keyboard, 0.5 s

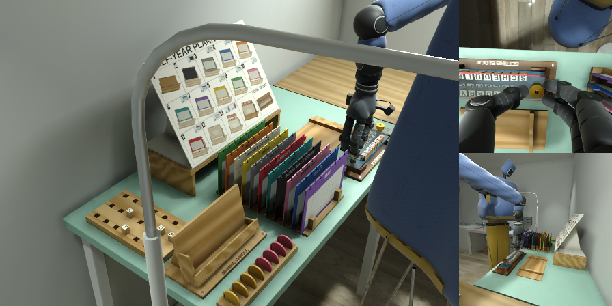R 366 776 1193, 0 100 -1, -63 -1 -78, 24, tips 0 -24 176, 15 23 177, -15 23 177. Base. Camera 856, 0 56 83, 100 0 0

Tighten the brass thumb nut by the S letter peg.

> a2 w2 q50 z2 middle 0 1 0
